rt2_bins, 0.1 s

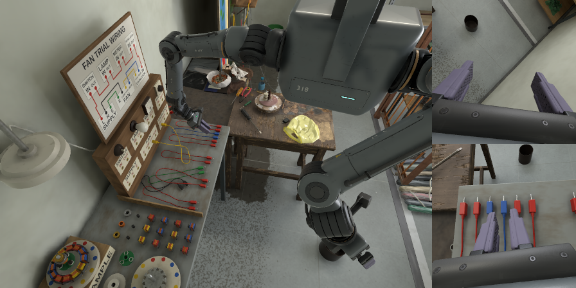R -59 -506 69, -16 65 -74, 96 29 5, 21. L 457 152 387, -22 48 -85, 67 71 22, 94. Camera 771 -65 1040, -59 -28 -76, -39 92 -4

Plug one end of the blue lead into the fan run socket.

0 127 130 124 130 132 121 198 128 128 128 128 128 128 0
